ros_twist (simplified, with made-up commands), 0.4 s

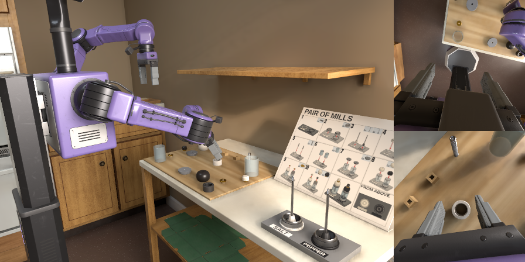R 593 -118 57, 38 -33 -87, -65 -76 0, 61. L 401 100 381, 0 0 -100, 0 -100 0, 94. Base. Camera -198 -1058 475, 57 79 -24, 80 -60 -5

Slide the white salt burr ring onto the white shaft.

right_twist: {linear: {x: 0.000, y: 0.000, z: -0.026}, angular: {x: 0.00, y: 0.00, z: 0.00}}
right_gripper: {position: 0.061}
left_twist: {linear: {x: 0.000, y: 0.000, z: 0.000}, angular: {x: 0.00, y: 0.00, z: 0.00}}
left_gripper: {position: 0.094}
cmd_vel: {linear: {x: 0.000, y: 0.000}, angular: {z: 0.000}}
